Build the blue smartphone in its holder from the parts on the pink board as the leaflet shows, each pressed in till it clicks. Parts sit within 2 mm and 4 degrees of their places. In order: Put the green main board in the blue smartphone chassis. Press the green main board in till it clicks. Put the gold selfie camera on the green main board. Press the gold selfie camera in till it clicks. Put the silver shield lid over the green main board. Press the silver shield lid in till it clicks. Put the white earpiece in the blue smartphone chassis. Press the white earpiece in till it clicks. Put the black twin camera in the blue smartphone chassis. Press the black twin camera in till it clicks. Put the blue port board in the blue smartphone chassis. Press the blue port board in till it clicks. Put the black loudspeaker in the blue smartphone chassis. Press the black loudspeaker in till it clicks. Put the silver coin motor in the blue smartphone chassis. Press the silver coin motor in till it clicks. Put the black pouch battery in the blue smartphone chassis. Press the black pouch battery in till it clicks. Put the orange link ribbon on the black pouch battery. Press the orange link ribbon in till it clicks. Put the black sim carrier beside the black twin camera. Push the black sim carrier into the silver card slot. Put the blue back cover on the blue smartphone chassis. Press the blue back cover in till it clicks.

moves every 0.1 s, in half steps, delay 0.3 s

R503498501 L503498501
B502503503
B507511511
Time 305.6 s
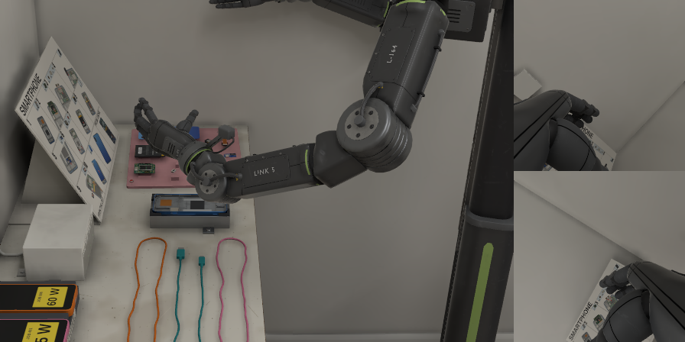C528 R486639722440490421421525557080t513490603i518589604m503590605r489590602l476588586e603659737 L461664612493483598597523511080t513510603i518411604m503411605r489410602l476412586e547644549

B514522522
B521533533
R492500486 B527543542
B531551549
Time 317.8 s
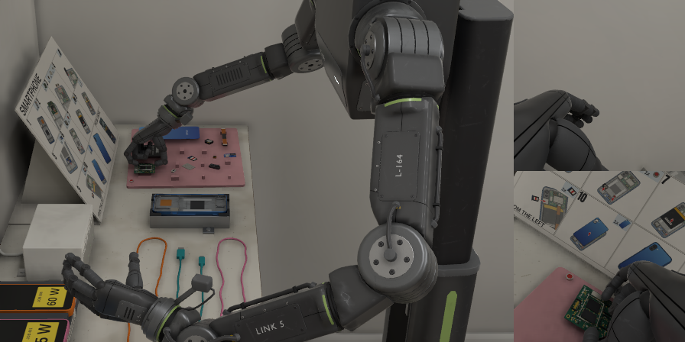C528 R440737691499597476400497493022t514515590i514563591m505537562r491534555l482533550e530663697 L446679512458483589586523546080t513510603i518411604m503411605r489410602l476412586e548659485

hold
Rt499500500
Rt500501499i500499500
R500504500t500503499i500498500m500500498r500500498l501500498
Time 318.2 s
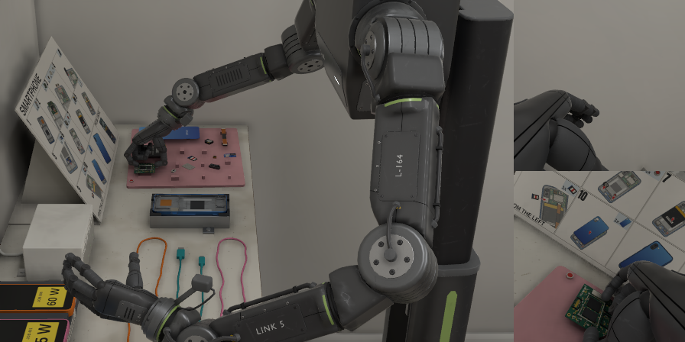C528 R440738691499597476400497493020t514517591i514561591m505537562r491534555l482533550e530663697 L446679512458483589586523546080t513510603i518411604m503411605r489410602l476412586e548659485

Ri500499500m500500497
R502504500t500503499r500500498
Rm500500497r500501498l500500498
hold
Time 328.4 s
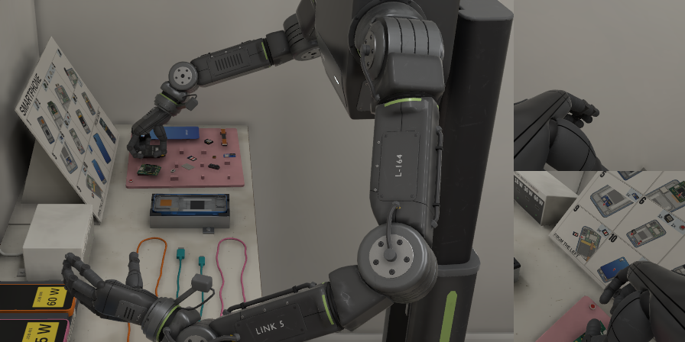C528 R443726679507597477408497462011t515524590i514557591m505537558r492535552l482534546e530658702 L446679512458483589586523546080t513510603i518411604m503411605r489410602l476412586e548659485

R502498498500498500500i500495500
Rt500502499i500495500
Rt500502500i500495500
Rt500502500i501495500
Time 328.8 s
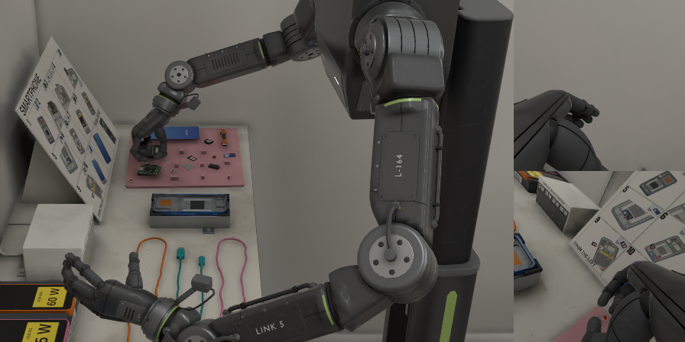C528 R445726676509597478412497452005t515527591i515552592m505537563r492534555l482533550e529658702 L446679512458483589586523546080t513510603i518411604m503411605r489410602l476412586e549659485

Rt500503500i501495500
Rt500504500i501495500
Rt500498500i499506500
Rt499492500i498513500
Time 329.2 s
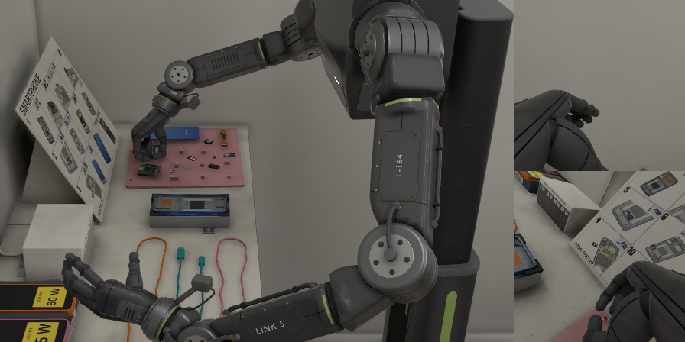C528 R445726676509597478412497452000t515529591i516546592m505537563r492534555l482533550e529658702 L446679512458483589586523546080t513510603i518411604m503411605r489410602l476412586e549659485

Rt499486500i498517500
Rt499486500i498517500
Rt499488501
Rt499493500i499506499
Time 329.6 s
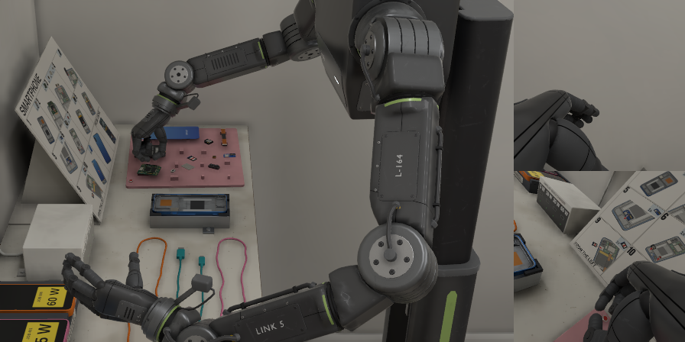C528 R444726676509597478412497452011t514523591i515556592m505537563r492534555l482533550e529658702 L446679512458483589586523546080t513510603i518411604m503411605r489410602l476412586e548659485

hold
hold
hold
hold
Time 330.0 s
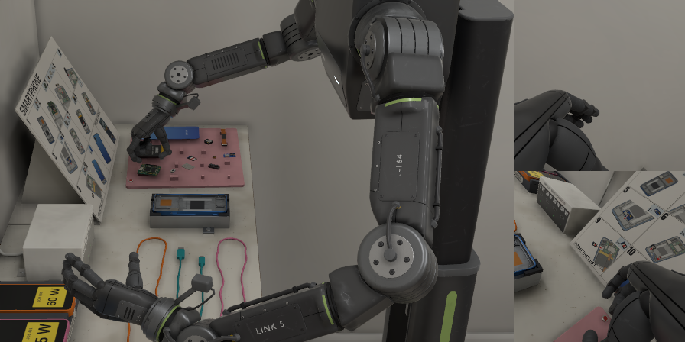C528 R444726676509597478412497452028t513512591i513567591m505537563r492534555l482533550e529658702 L446679512458483589586523546080t513510603i518411604m503411605r489410602l476412586e548659485

R504484500
R506468498
R516450495
R530444493
R549446486
R565452481
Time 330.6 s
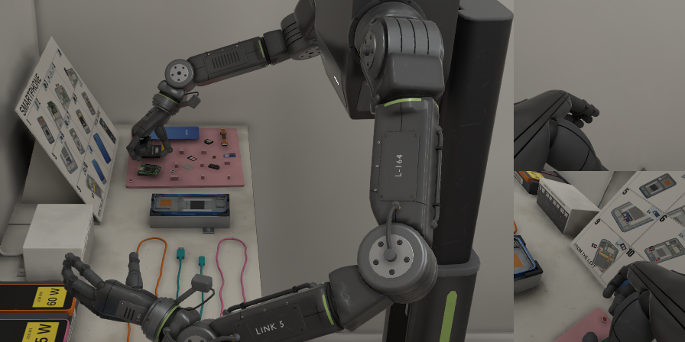C528 R445723676509597478412497452028t513511591i513567591m505537563r492534555l482533550e530656704 L445679512458483589586523546080t513510603i518411604m503411605r489410602l476412586e548659485

R573462479
R571472479
R563484481
R553492483
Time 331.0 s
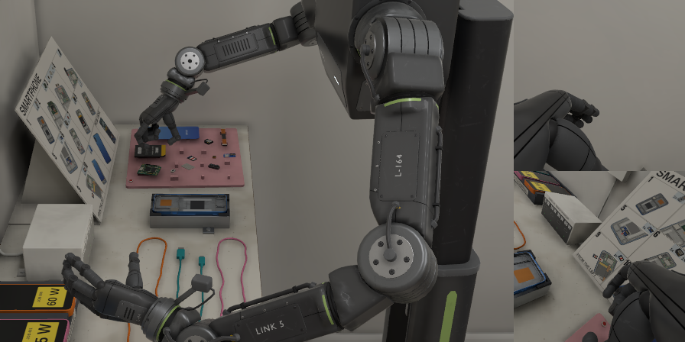C528 R452714674508597478412497453028t513511591i513567591m505537563r492534555l482533550e539649710 L446679512458483589586523545080t513510603i518411604m503411605r489410602l476412586e548659485

R536498490
hold
hold
hold
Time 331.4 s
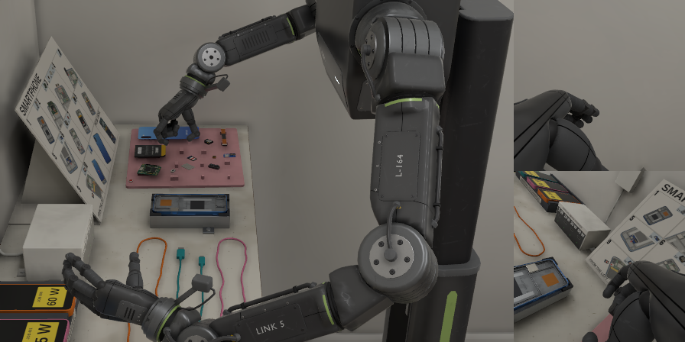C528 R462712671509597478412497452028t513511591i513567591m505537563r492534555l482533550e545645712 L446679512458483589586523546080t513510603i518411604m503411605r489410602l476412586e548660485

hold
R494498508500508500500t500504500i500498500
R485498519500516500500i500497500m500500499r500500499l500500499
R474500533500528500500t500502500i500498500m499500500r499500500l500499500
R466502542500536500500l500499500
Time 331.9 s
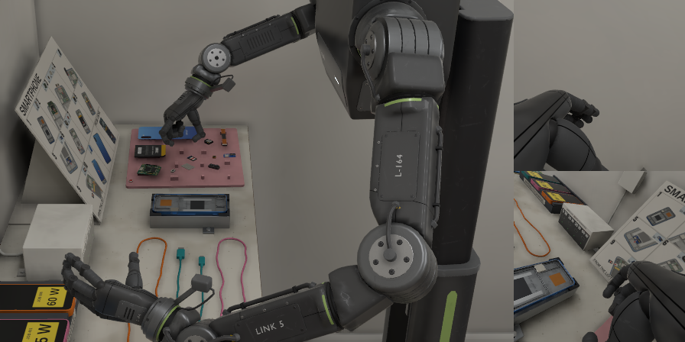C528 R463712671509597478412497452028t513511591i513567591m505537563r492534555l482533550e546644712 L445679512458483589586523546080t513510603i518411604m503411605r489410602l476412586e548660485

R458508552500546500500t500501499i500498499m500500498r500500499l500500499
R451516560500552500500t501500500i500499500m501500500r501500500l500501500
R445528565500556502500t500501500i500497500m501500499r500500499l500501499
R445540567500556502500i500499501m500500501r500500501l500500501
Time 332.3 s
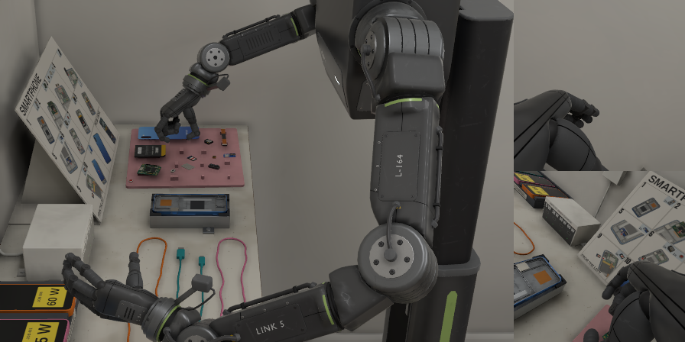C528 R459712676506597476406497466024t513514591i513565591m505537562r491534555l482532550e546646711 L446679512458483589586523546080t513510603i518411604m503411605r489410602l476412586e548660485

R449550560500554502500t500502500i500498500l501500500
R454558552500548502500t501500500i500501500
R466562540502536502500
R479562525502524500500t500499500i500501500
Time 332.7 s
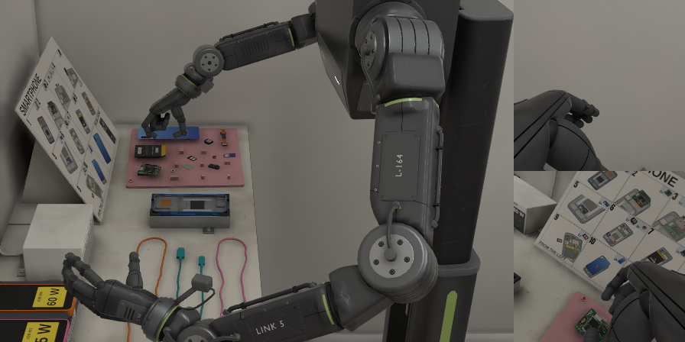C528 R449718688497597475400497500021t513516591i514563591m505537562r492534555l482533550e544654706 L446679512457483589586523546080t513510603i518411604m503411605r489410602l476412586e548659485

R491554512
R498544506502506500500
R500528502
hold
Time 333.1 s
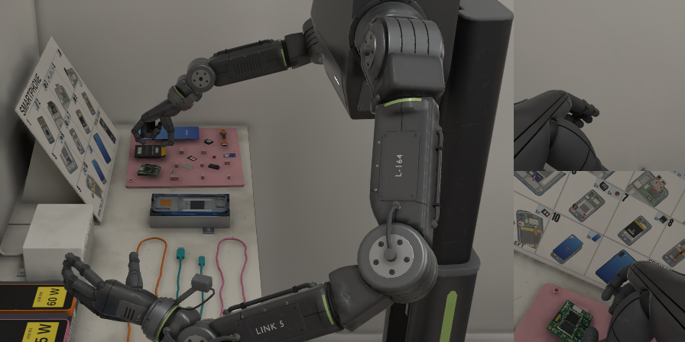C528 R444727693493597476401497516022t514515591i514563591m505537562r492534555l483533550e540661700 L445679512457483589586522546080t513510603i518411604m503411605r489410602l476412586e548659485

hold
hold
hold
R500504492
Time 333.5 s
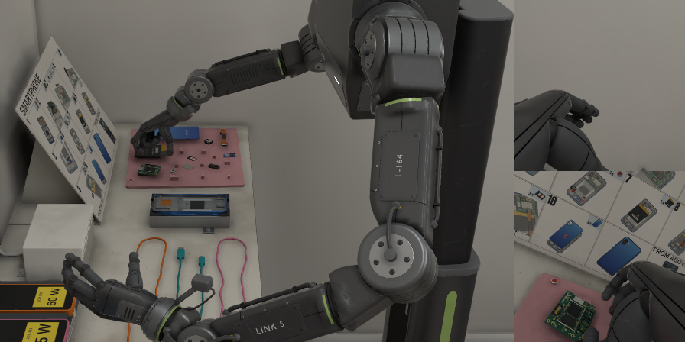C528 R443732693493597476402497517022t514515591i514563591m505537562r492534555l483533550e539663698 L446679512458483589586523546080t513510603i518411604m503411605r489410602l476412586e548659485

R499510482500500502500
R499520478
R499526482
R500528490
R500522496
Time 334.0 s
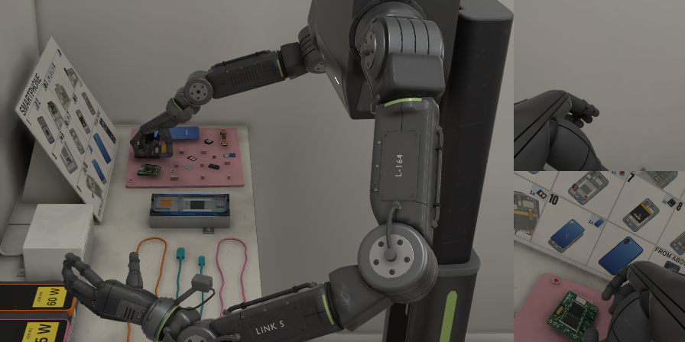C528 R443733691492597477402497517022t514515591i514563591m505537562r492534555l483533550e539664697 L446679512458483589586523546080t513510603i518411604m503411605r489410602l476412586e548659485

R502514500
hold
R502502500
hold
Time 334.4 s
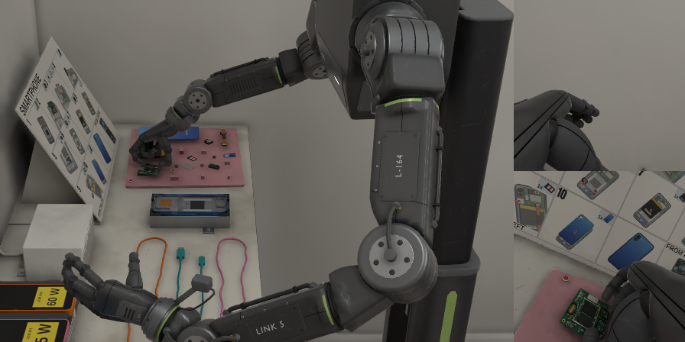C528 R443737690492597476402496517022t514515591i514563591m505537562r492534555l483533550e537666695 L445679512458483589586523546080t513510603i518411604m503411605r489410602l476412586e548659485

hold
hold
hold
R500500498
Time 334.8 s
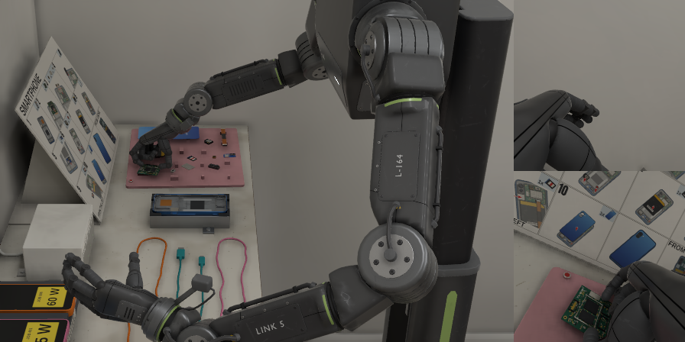C528 R443738690492597477402496517022t514515591i514563591m505537562r492534555l483533550e537666694 L446679512458483589586523546080t513510603i518411604m503411605r489410602l476412586e548659485

hold
hold
R502500500
hold
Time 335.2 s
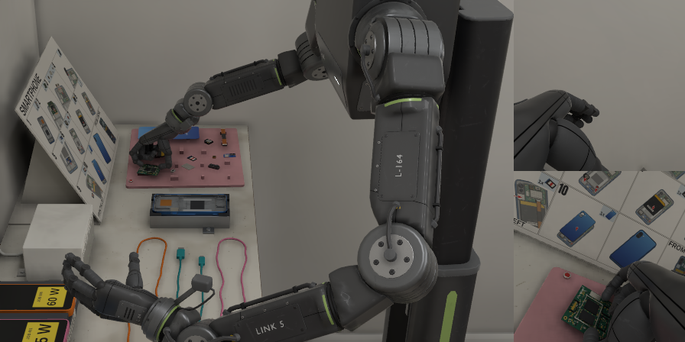C528 R443738690492597477402496517022t514515591i514563591m505537562r492534555l483533550e537666694 L446679512458483589586523546080t513510603i518411604m503411605r489410602l476412586e548659485

hold
hold
hold
Rt500501500
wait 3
Rt500505500i500495500
R502502500500502498500
hold
Rt500501500i500495500
Rt500497500
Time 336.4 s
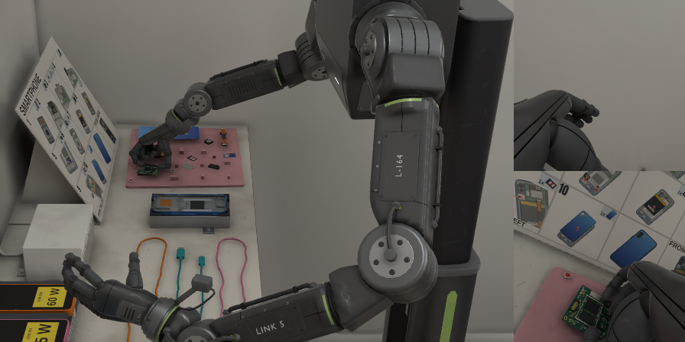C528 R443738690492597477402496517016t514519590i514560591m505537562r492534555l483533550e537666694 L446679512458483589586523546080t513510603i518411604m503411605r489410602l476412586e548660485

Rt500499500i500499500
Rt500502499i500499499m500500499r500500499l500500499
Rt500502500m500500497r500500497l500500498
Rt500502500i500498500
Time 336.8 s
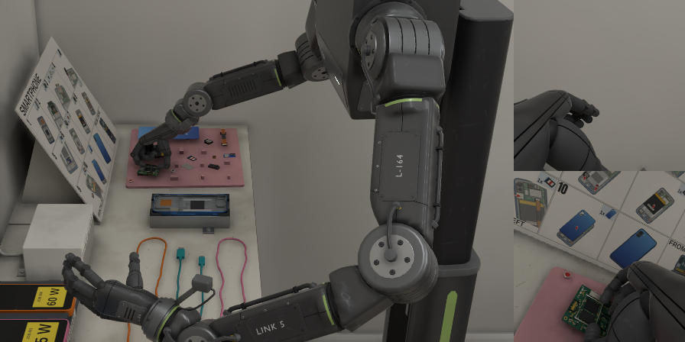C528 R443738690493597477402497518016t514518590i514557591m505537562r492534555l483533550e537666694 L446679512458483589586523546080t513510603i518411604m503411605r489410602l476412586e548660485

Rm500500497r500500498l500500498
hold
R500494500
R500484500m500500499r500501499l500501499
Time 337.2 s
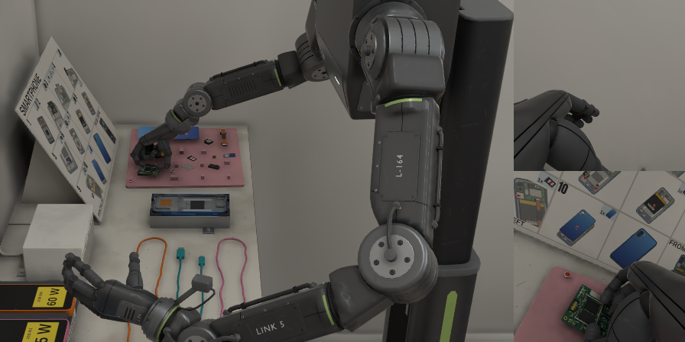C528 R443738690493597477402497518015t514519591i514558591m505537559r492534552l482533547e537666694 L446679512458483589586523546080t513510603i518411604m503411605r489410602l476412586e548660485

R502470498502496500500
R504456492500490500500
R507452486500484500500
R509456480500476500500
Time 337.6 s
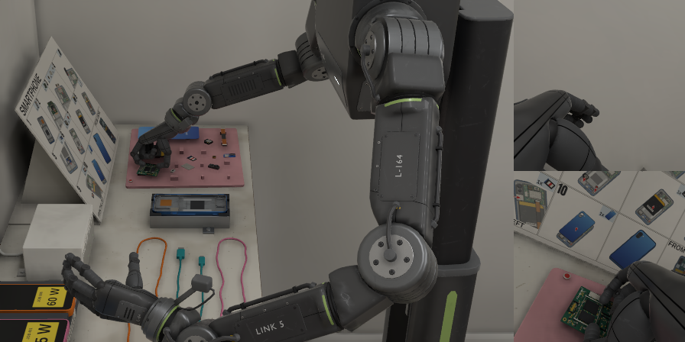C528 R443735689493597477402497517015t514519591i514558592m505537557r492535551l482534546e538666695 L445679512458483589586522546080t513510603i518411604m503411605r489410602l476412586e548660485

R509466472500468500500
R508474468500462500500
R510480463500458498500
R510482463500456498500t500502499i501496499
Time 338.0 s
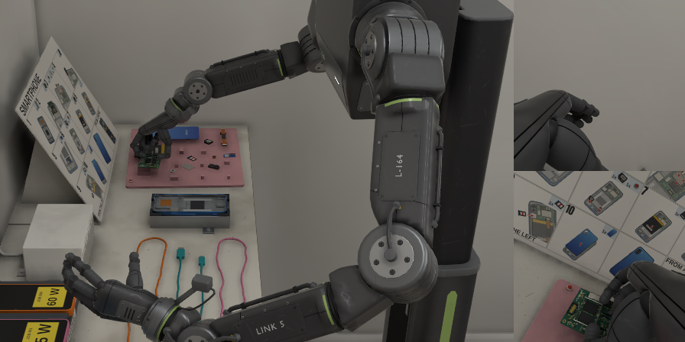C528 R444729686496597477400497504015t514519591i514558592m505537557r492535551l482534546e539662699 L446679512458483589586523546080t513510603i518411604m503411605r489410602l476412586e548659485

R512486461500456498500
R512490461498456498500
R512494461498456500500
R510496461498456500500
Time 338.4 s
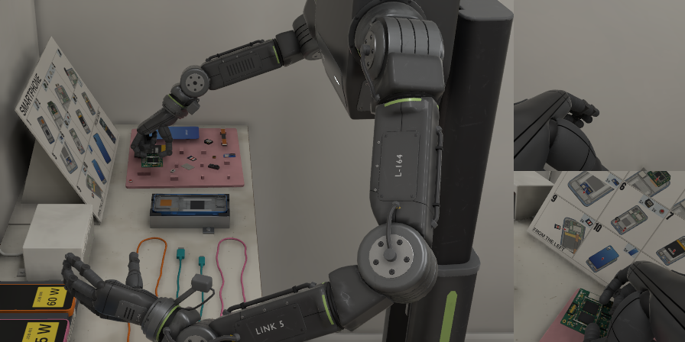C528 R445726681502597477402498483015t514520591i514558592m505537557r492535551l482534546e536657704 L445679512458483589586523546080t513510603i518411604m503411605r489410602l476412586e548660485

R510496461500456500500
R510498461500458498500
R512498459500458498500
R512498461500456498500
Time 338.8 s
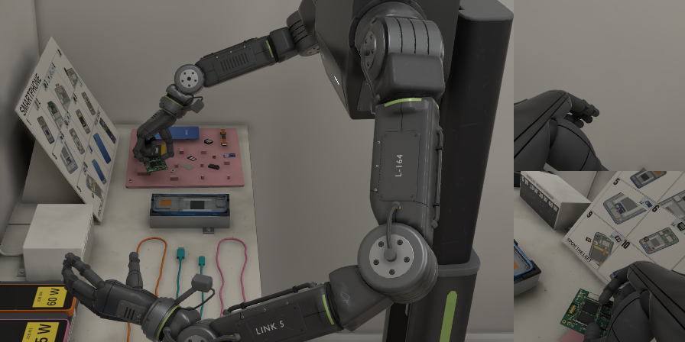C528 R447726674508597478409498459015t514520591i515557592m505537557r492535551l482534546e532656704 L446679512458483589586523546080t513510603i518411604m503411605r489410602l476412586e548659485

R512498461500456498500
R510498461500456500500
R510498459500458500500
R512500459500458500500
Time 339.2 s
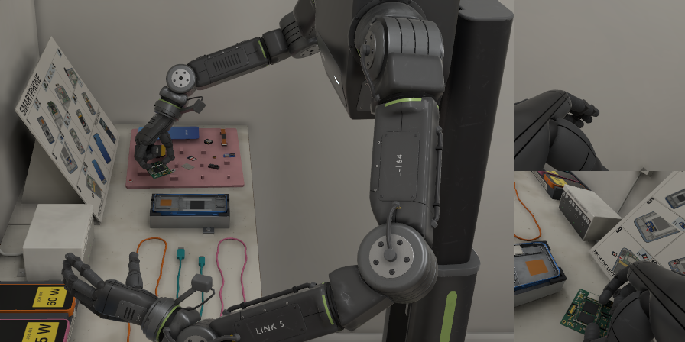C528 R449726667515597482423500436015t514520591i515557592m505537557r492535551l482534546e528657703 L446679512458483589586523546080t513510603i518411604m503411605r489410602l476412586e548659485

R512498461502458498500
R512498461502456498500
R512498461502456500500
R512500461500456500500
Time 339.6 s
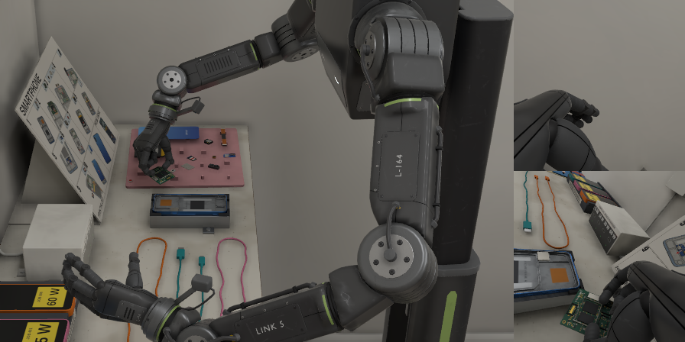C528 R451726662518597486438500421015t514520591i515557592m505537557r492535551l482534546e524658700 L446679512458483589586523546080t513510603i518411604m503411605r489410602l476412586e549659485

R512500461500456500500
R512498461500458498500
R512498459500458498500
R512498459500458500500e459496484
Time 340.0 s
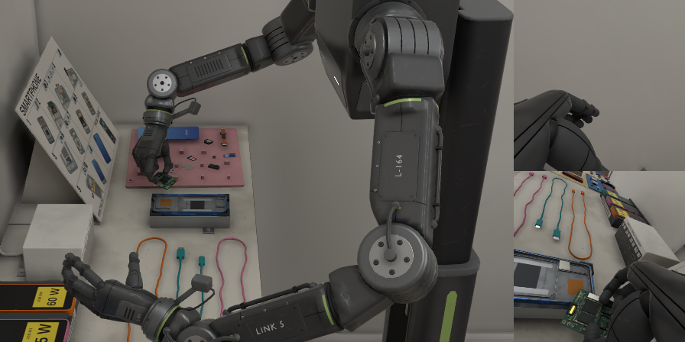C528 R453726655521597492462501407015t514520591i515558592m505537557r492535551l482534546e518660697 L446679512458483589586523546080t513510603i518411604m503411605r489410602l476412586e549659485

R510498463502460500500e455490488
R510498467502462500500e456484492
R511500471500466500500e460488492
R509504476500472500500e465492490
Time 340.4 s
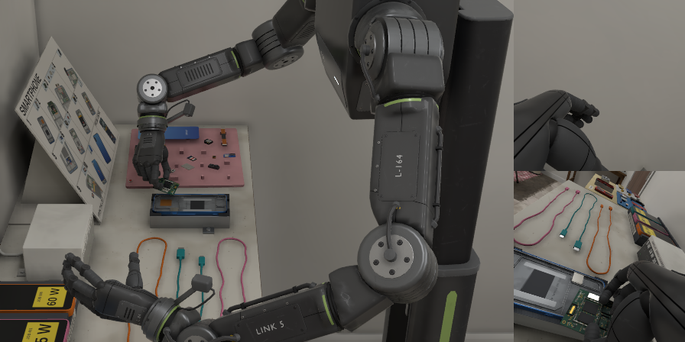C528 R454726649523597498485502401015t514520591i515558592m505537557r492535551l482534546e513660694 L446679512458483589586522546080t513510603i518411604m503411605r489410602l476412586e549659485

R507512482500478500500e473496485
R505522488e479500485
R504524494e485502487
R504518498500498500500
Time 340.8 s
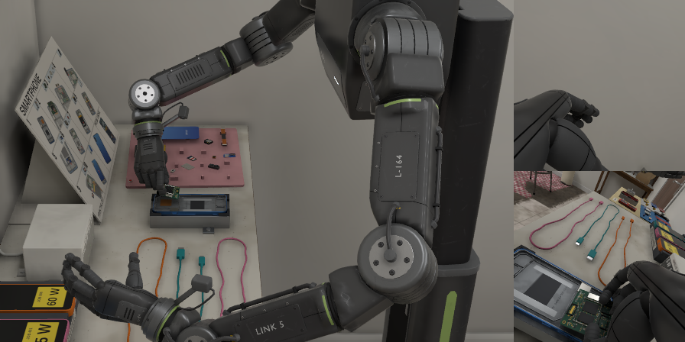C528 R456727645523597502501502400015t514520591i515558592m505537557r492535551l482534546e507658693 L446679512457483589586522546080t513510603i518411604m503411605r489410602l476412586e549660485

hold
hold
hold
R498504500500500490500e479500485
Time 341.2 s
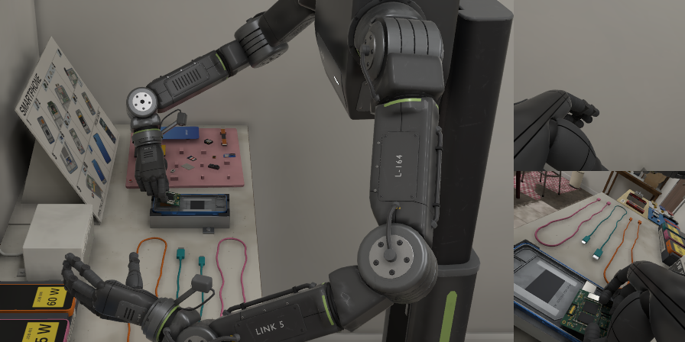C528 R456730644523597503502502400015t514520591i515558592m505537557r492535551l482534546e505658691 L446679512458483589586523546080t513510603i518411604m503411605r489410602l476412586e549659485

R494510500497502480500e463498472
R490514500497502472500e448496460
R490514502497504470500e446494456
hold
R498504502499502488500
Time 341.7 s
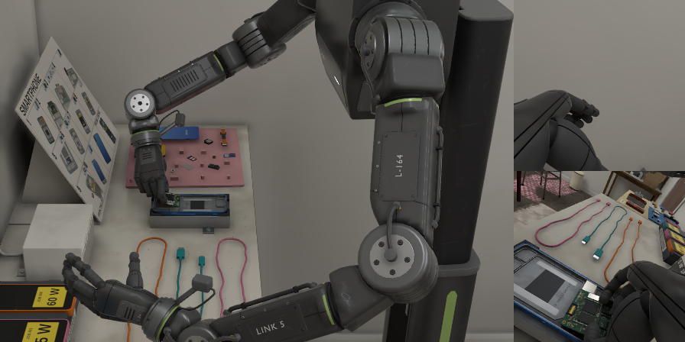C528 R455731644529596502502501400015t514520591i515558592m505537557r492535551l482534546e501658688 L446679512457483589586523546080t513510603i518411604m503411605r489410602l476412586e549659485

hold
hold
hold
hold
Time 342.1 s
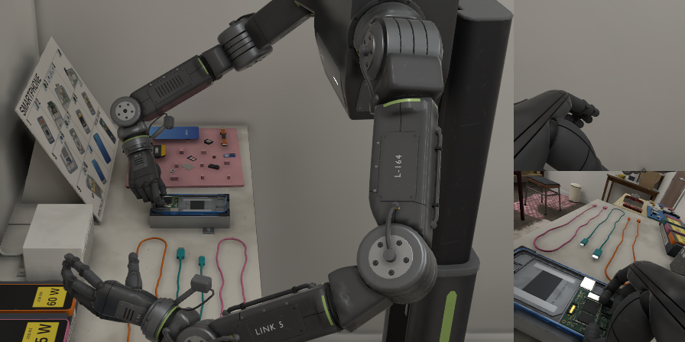C528 R454733645540592500501500400015t514520591i515558592m505537557r492535551l482534546e496658684 L445679512458483589586522546080t513510603i518411604m503411605r489410602l476412586e549659485

R502500500
R504500500
Re494496500
Ri500497499
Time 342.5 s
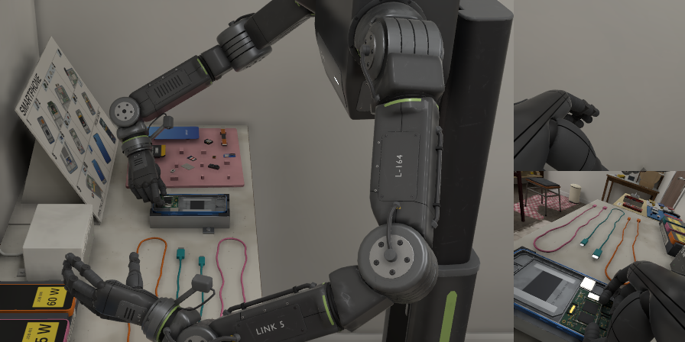C528 R454733644541591500501500400015t514520591i515558592m505537557r492535551l482534546e496658684 L446679512458483589586523546080t513510603i518411604m503411605r489410602l476412586e549659485

Rt500501500i500499500
Rt500499500i500501500
Rt500498500
Rt500497500i500502500
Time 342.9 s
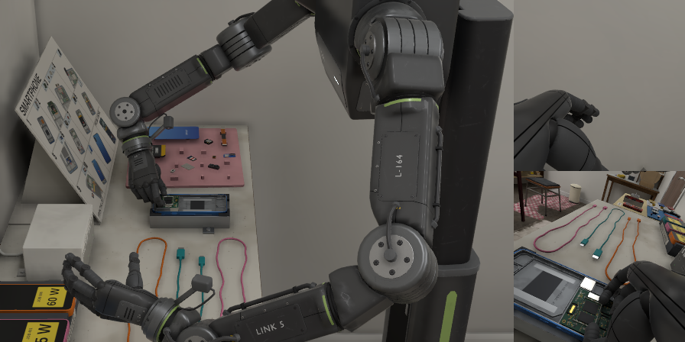C528 R455733644541591500501500400015t514520591i514558592m505537557r492535551l482534546e496657684 L446679512458483589586523546080t513510603i518411604m503411605r489410602l476412586e549659485

Rt500496500i500503500
Rt499495500i499504500
Ri500503500
Rt499496501
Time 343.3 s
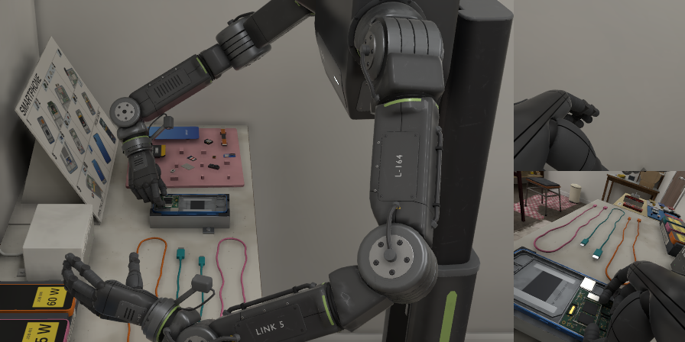C528 R455733644541591500501500400017t514518590i514559592m505537557r492535551l482534546e496657684 L446679512458483589586523546080t513510603i518411604m503411605r489410602l476412586e549659485

R502494502
R502488502t499496501
R502486504500500506500e503488520
R504486504501500512500
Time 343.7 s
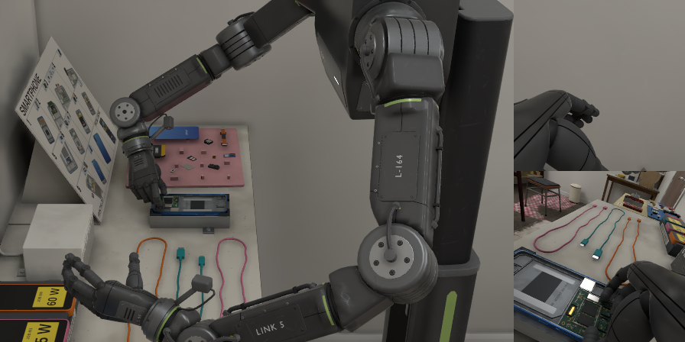C528 R455733644541591500501500400021t514516590i514563592m505537557r492535551l482534546e496657685 L446679512458483589586522546080t513510603i518411604m503411605r489410602l476412586e549659485

R506486502499500518500t500502500m500500502r500500502l500500501
R508486500499500524500t500503499i499500499m500500504l500499502
R508486500499500528500l500499502
R508486500499500530500t500502500m500500503r500500502l500499502
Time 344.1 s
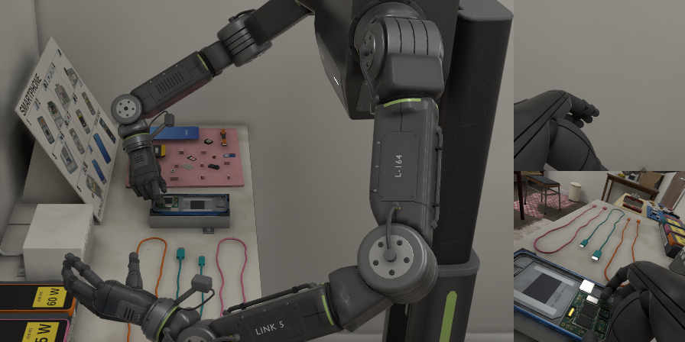C528 R455731645537593501501500400025t513512591i514563592m505537557r492535551l482534546e497655689 L445679512458483589586523546080t513510603i518411604m503411605r489410602l476412586e549660485

R508488502499500528500t500501500
R506488502499500526500
R506490502499500522500r500499501l501500501
R506490502499500518500
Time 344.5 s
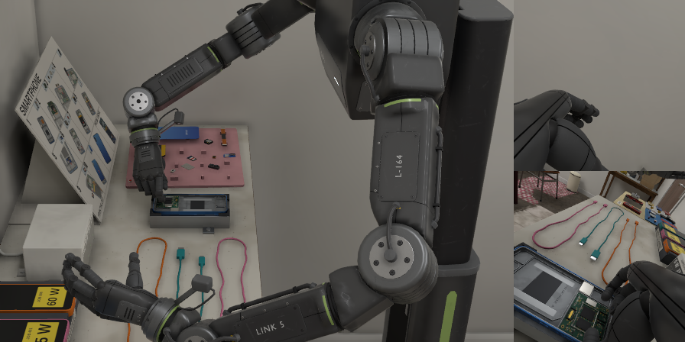C528 R455729645522597501501501400021t513515591i514563591m505537562r492534554l482533549e503653696 L446679512458483589586523546080t513510603i518411604m503411605r489410602l476412586e549660485

R504492500499500512500
hold
hold
hold
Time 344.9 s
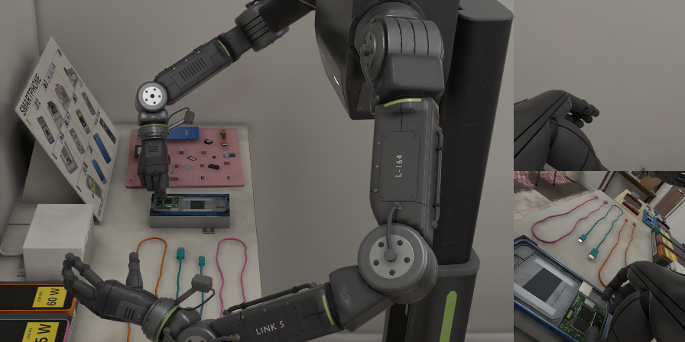C528 R455727645510599500501500400021t513516590i514563591m505537562r492534555l482533550e506651699 L446679512458483589586523546080t513510603i518411604m503411605r489410602l476412586e549660485

Ri500501500
Rt508506502i500507503m500500505r500500501
Rt529519502i501524506m499509527r499500514l500499503
Rt541536493i502545497m498545542r496523541l497506524
Rt534549479i508546488m499582523r493566538l490534537
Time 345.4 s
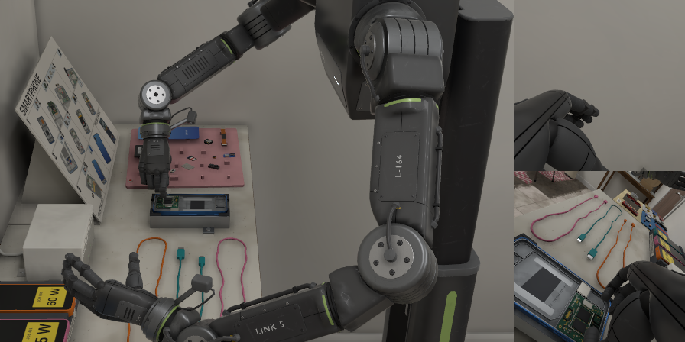C528 R455727645509600500501500400021t514516591i514563591m505537563r492534555l483533550e507651700 L445679512458483589586523546080t513510603i518411604m503411605r489410602l476412586e549660485

Rt509552470i507527489m500580494r494582511l480562521
Rt492538475i506510492m500547479r497563485l486560498
Rt492518487i503504495m500509493r501520490l495532489
Rt493503500i498495505m500495504r501503498l500511493
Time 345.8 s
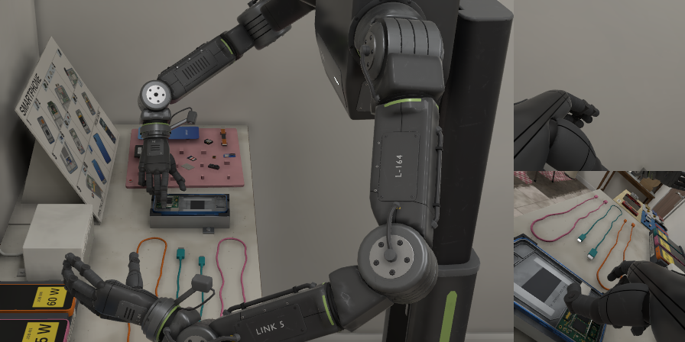C528 R456727645509600500501500400034t561567574i520616586m504613600r485593600l470565588e507651700 L446679512458483589586523546080t513510603i518411604m503411605r489410602l476412586e549660485

Rt496489509i493468521m499463517r501479512l501498502
Rt489477512i493441524m500427501r503443509l506468511
Rt481467507i495437513m502424470r505424479l513439495
Rt472463496i499454500m502454459r505445458l513444471
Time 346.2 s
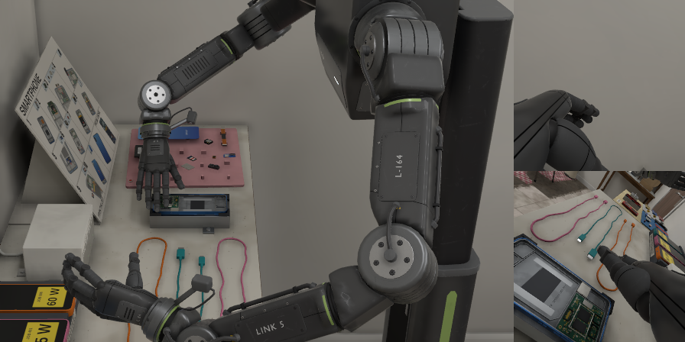C528 R455727645509600500501500400020t551584564i520615588m504620594r486614589l465599576e507651700 L446679512458483589586523546080t513510603i518411604m503411605r489410602l476412586e549660485

Rt481474494m502486473r503478463l503470465
Rt488485497i501492498l505494478
Rt496496499i500497499m500499496r500499495l503500493
R502500502t497498499i500498500m500500497r500500497l501500497
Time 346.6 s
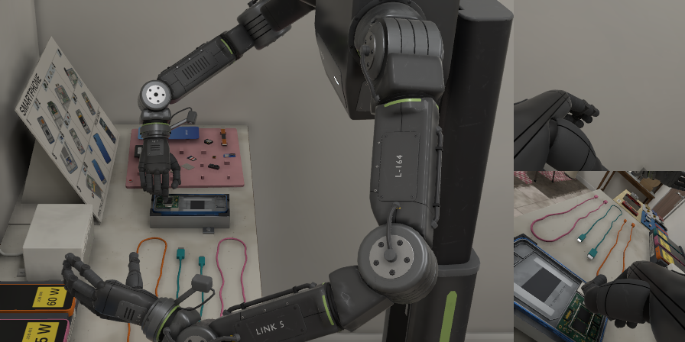C528 R456727645509600500501500400000t523543570i514543605m505537567r492534562l478532558e507651700 L446679512458483589586523546080t513510603i518411604m503411605r489410602l476412586e549660485

R502506502i500498499
R502514502i500499500
R502520502
R502520502
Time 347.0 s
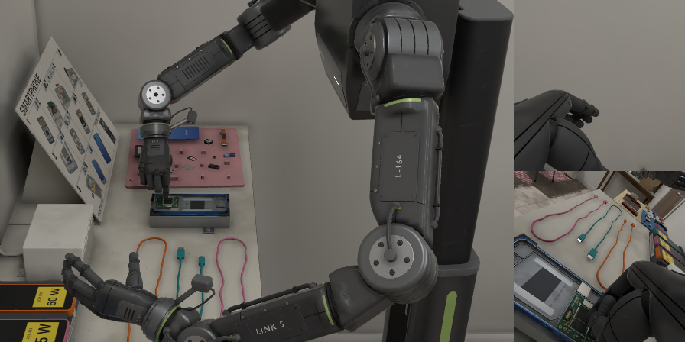C528 R456727645509600500501500400000t518538568i514540604m505537563r492534556l481533550e507651700 L446679512458483589586523546080t513510603i518411604m503411605r489410602l476412586e549660485

R502520500
R502520500
R502522502
R502522504i500503501
